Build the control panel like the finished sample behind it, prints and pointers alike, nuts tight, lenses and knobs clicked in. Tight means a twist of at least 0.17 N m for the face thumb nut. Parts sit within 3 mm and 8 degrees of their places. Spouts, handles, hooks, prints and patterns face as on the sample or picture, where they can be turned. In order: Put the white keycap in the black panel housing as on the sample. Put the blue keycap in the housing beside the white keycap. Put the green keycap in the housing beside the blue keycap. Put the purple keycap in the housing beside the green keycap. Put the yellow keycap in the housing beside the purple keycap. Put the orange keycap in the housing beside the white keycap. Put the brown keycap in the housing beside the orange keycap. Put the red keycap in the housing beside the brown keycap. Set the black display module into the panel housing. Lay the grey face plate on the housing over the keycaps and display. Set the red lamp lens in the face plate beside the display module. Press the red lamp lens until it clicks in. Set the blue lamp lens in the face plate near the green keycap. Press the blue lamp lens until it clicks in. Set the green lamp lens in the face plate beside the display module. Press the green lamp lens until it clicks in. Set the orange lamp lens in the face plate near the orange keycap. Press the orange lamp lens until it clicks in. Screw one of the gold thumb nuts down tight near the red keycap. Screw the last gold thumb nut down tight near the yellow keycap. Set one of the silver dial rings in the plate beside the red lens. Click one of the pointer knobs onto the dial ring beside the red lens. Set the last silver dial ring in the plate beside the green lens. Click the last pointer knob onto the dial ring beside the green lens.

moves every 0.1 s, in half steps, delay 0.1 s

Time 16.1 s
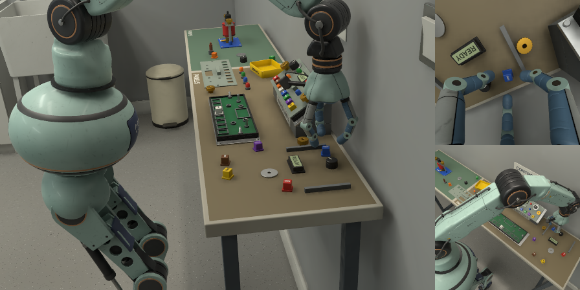C525 R551622508500600500581500558045t500469647i527515646m473515646e485517545

R498524500500502500500t500512500i490495500m510494500
R500524502t500513500i489494500m512494500
R500518502t500503499i496497498m504498498
R500510500t500506497i492495496m508495496
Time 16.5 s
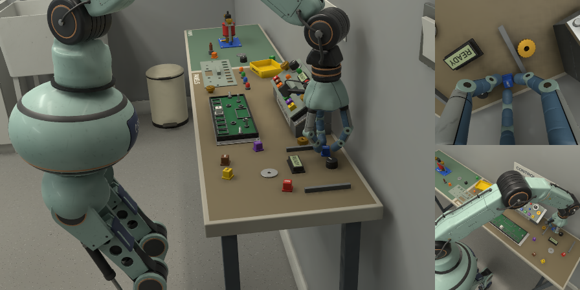C525 R550627508500600500582500558019t500484647i516509647m485509647e486520545

Rt500502499i499499499m502499499
Rt500505499i495498499m505497499
R500500500t500507498i493496498m507496497
Rm508495497
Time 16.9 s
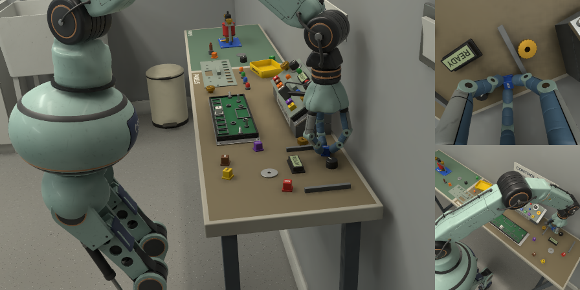C525 R550627508500600500582500558015t500485646i514508646m486508646e486520545

R500496500
R500490500i493496497
R500482500m507495496
R500478500i493495496m508495496
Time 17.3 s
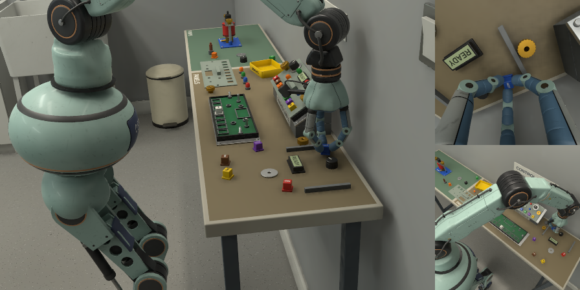C525 R551625508500600500582500558015t500485646i514508646m487508646e485518545

R500480500
R500486500t500507497i492495496
R500492500
Rm508495495
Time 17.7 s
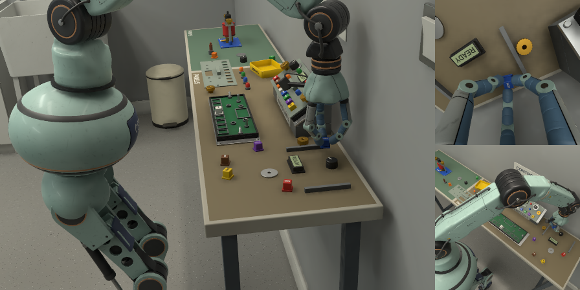C525 R550622508500600500582500558015t500485646i514508646m487508646e484517545

Rm509494495
hold
R500498500i491495495
R495492505500504500500t500508496
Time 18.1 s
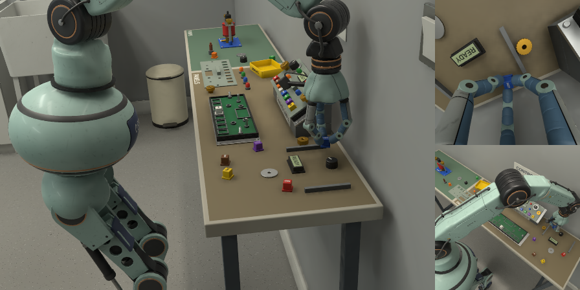C525 R550622508500600500582500558015t500485646i514508646m487508646e484517545

R487482512500508500500
R468464530500522500500
R445452552502536500500i491494495m510494495
R425462571502548500500
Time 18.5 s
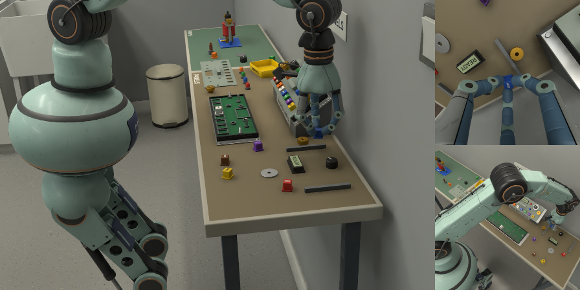C525 R544615515500600500590500544014t500485646i513508646m487508646e479506550

R410480584500558502500
R405494589500562502500
R405498591502564500500
R405500591502564500500
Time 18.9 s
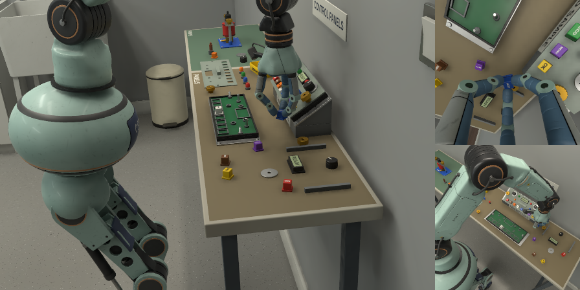C525 R524612533501600500600499500014t500485646i513508646m487508646e466490561

R403502591502564502500
R403508591502564502500
R407516588502562500500
R420530576502552500500
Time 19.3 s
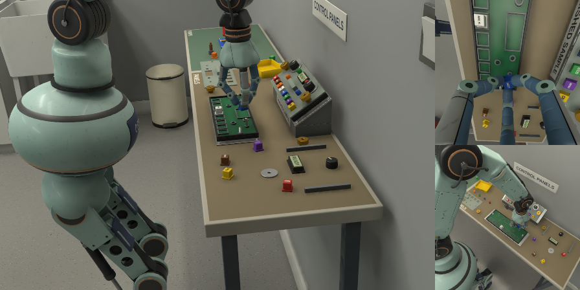C525 R503614553501600500589499454014t500485646i513508646m487508646e455481571

R435540561502542502500
R460534537502528502500
R480520518502514500500
R493508507
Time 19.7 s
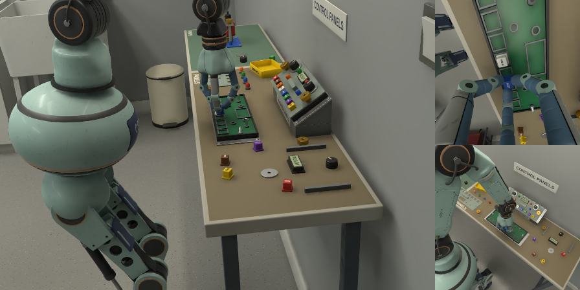C525 R493621562500600500577500436014t500485646i513508646m487508646e455481573

hold
hold
hold
R502502500507502497500m509493494
R500508502516502489500
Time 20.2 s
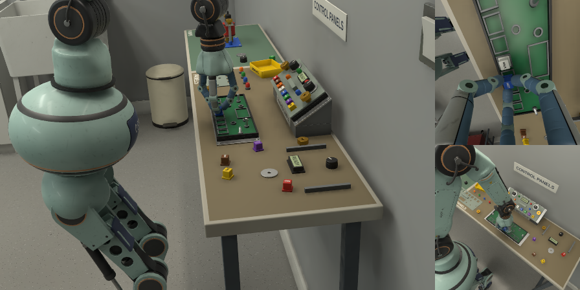C525 R492621562500600501577500436014t500485646i513508646m487508646e455481573

R500510500520500483500
R499508496515500485500
R499506496510500490500
R497504495505500495500
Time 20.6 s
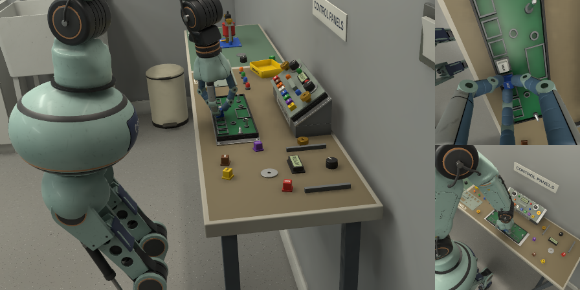C525 R493623562510599513576501435014t500485646i513508646m487508645e455482569

R496502497498500502500
R500502502487500512500
R505504507480500517500
R507504507481500515500
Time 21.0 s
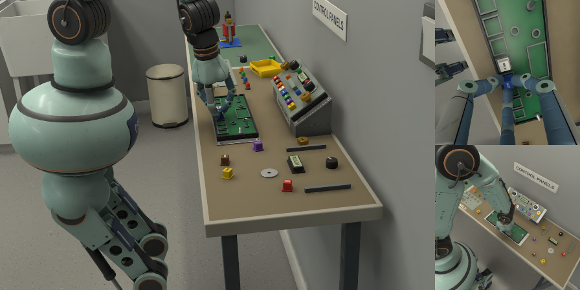C525 R492624562506599508576501435014t500485646i514507646m487508645e456482571

R505502505486500511500
hold
hold
R500500498
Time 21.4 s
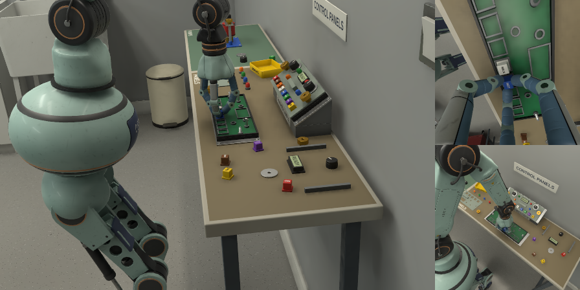C525 R493624563499600500576500435014t500485646i513507646m487508645e458483573

hold
Rt500505498i495497497m505496497
Rt500501500i499500500m501500500
Rt500498500i502501500m498501500
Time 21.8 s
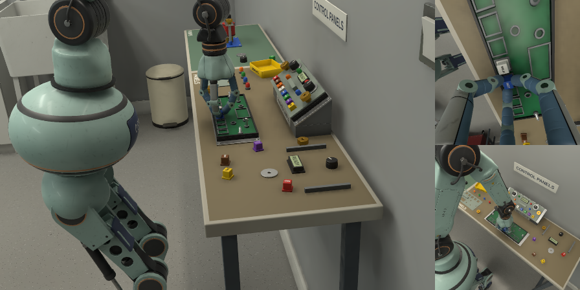C525 R493624562499600500576500435015t500484646i514507646m487508646e458483573

Rt500496500i503502500m497502500
R500496500t500490500i508505500m492504500
R500488500t500485500i512507501m487507501
R503474507t500488500
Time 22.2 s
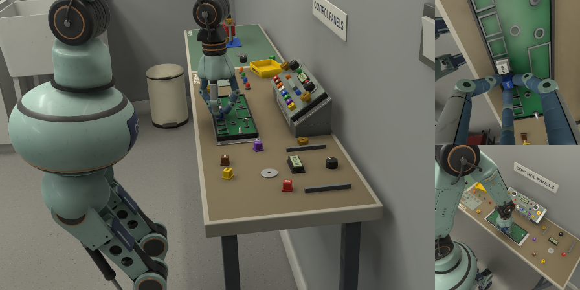C525 R493623562499600500576500435027t500477647i519511646m482511646e457482573

R506458520500498500500t500494500
R516454542500494500500
R526468572500490500500
R537486601500488500500
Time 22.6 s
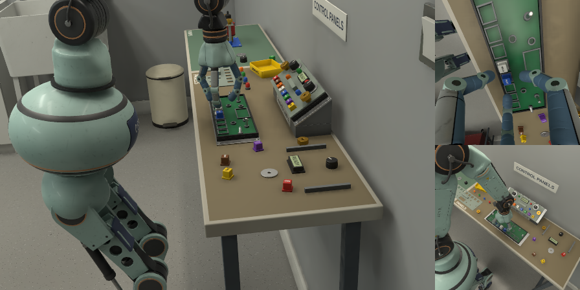C525 R495615569500600500578500437047t500468647i527515647m473516647e451479578

R544496619500486500500
R546500627502484500500
R546500627502484500500
R548500630502484500500
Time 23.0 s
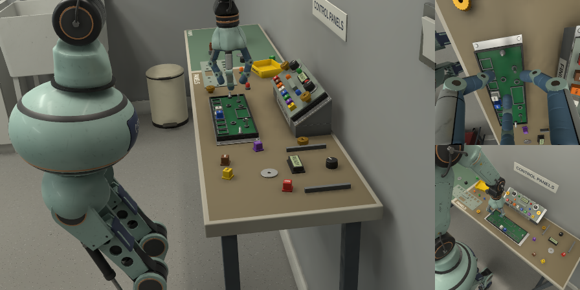C525 R505614594499600499584500446047t500468647i527516647m472516647e456481588

R548502628502484498500
R546502627502484498500
R548502630502484500500
R546502627502484500500
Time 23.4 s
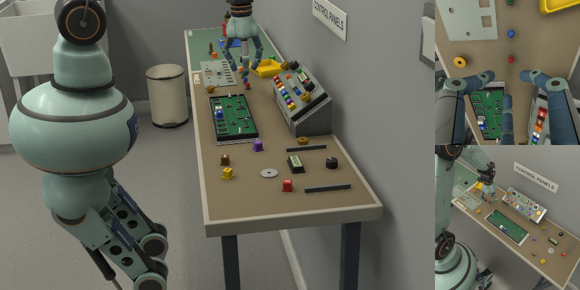C525 R515614622500600499590500457047t500468647i527516647m472516647e463488600

R546502627502484500500
R548500630502484498500
R548500630502484498500
R547504625502484500500
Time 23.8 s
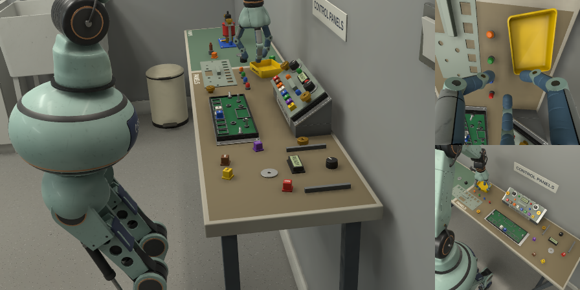C525 R525614650500600499595500468047t500468647i527516647m472516647e470498614

R546508627502484500500
R544516617502486498500
R537530601502488498500
R528536573502490498500
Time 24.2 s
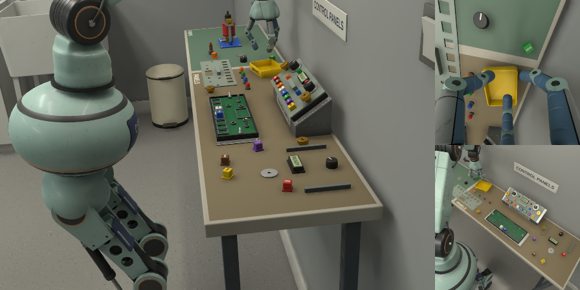C525 R534616676500600499598500478047t500468647i527516647m472516647e477516628

R518528542
R509516518
hold
hold
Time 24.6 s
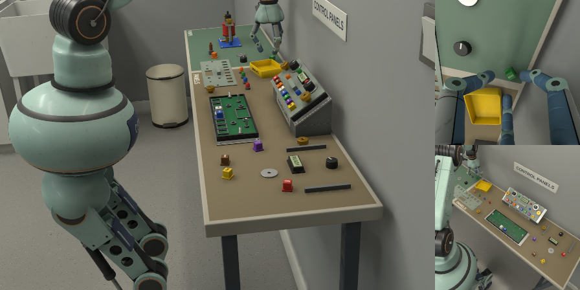C525 R537621685500600499598500482047t500468647i527516647m472516647e478523632

hold
hold
R502508500500482500500t500505500i495497500m504497500
R504518503500466500500t500512500i489494500m511494500
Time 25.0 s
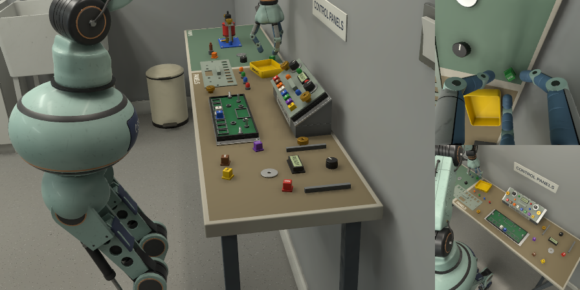C525 R537621685500600500599500483047t500468647i527516647m473516647e479523632

R506524503500460500500t500512500i489494500m511494500
R506526503500462500500t500512500i489494500m511494500
R502518502500478500500t500503499i496498498m504498498
R500510500t500506497i492495496m508495496
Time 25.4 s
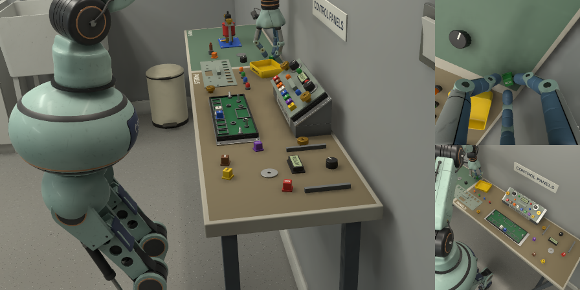C525 R538626685500600500599500511020t500482647i515509647m484509647e480527633

R500504500500498500500t500501499i498499499m502499499
Rt500505499i494497498m505497498
Rt500507498i491495497m509495497
Rt500509497i490494495m510494495
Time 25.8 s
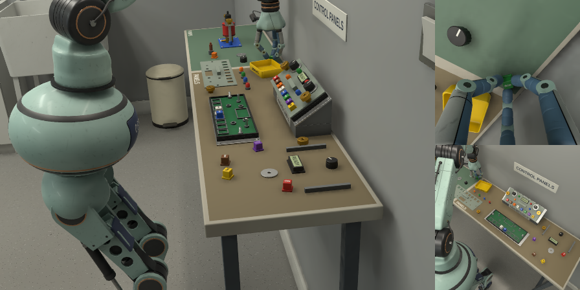C525 R538627685500600500599500512014t500484646i512507646m487508646e480527633

Rm510494495
hold
R500498500
R500492500
R500482500
R500478500
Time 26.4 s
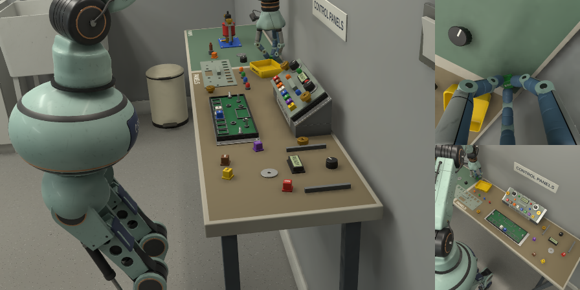C525 R538626685500600500599500512014t500485646i512507646m487508646e479526633

R500480500
R500484500
hold
R500498500
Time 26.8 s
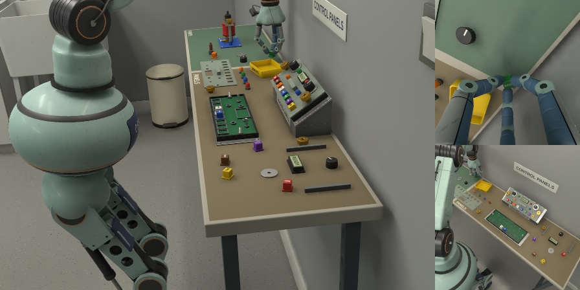C525 R538622685500600500599500512014t500485646i512507646m487508646e479524633

hold
hold
R500490500
R500480498500502500500
R495464485500508500500
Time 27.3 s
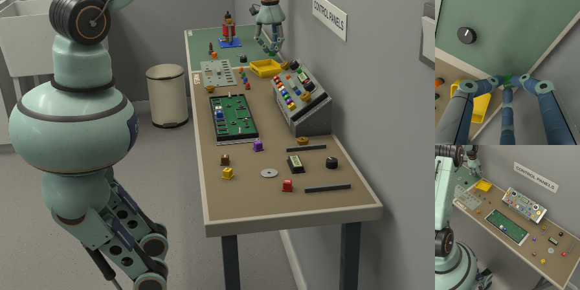C525 R538620685500600500599500512014t500485646i512507646m487508646e479523632

R488452467500518500500
R478460437500534500500
R470480406500550500500
R462492384500560502500
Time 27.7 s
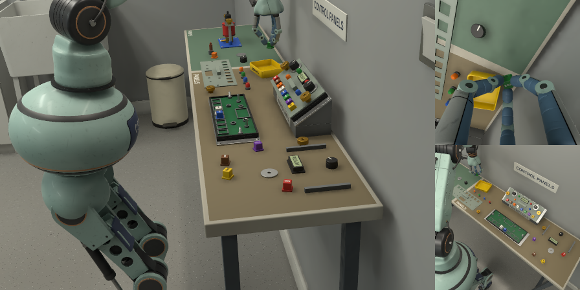C525 R535612675500600500600500493014t500485646i512507646m487508646e474509623

R456496371500566502500
R453500366500570500500
R453500368500572502500
R453500366498572502500
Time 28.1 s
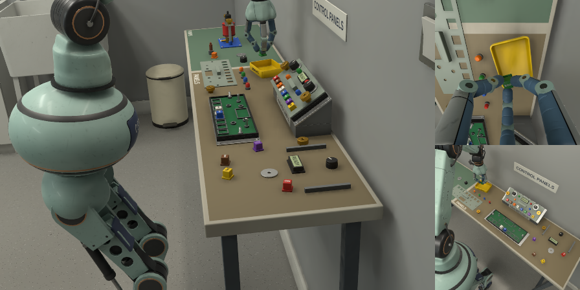C525 R525612647501600501584500445014t500485646i512507646m487508646e467494608

R455500367498570502500
R453500366500570502500
R455500369500570502500
R455502367498570502500
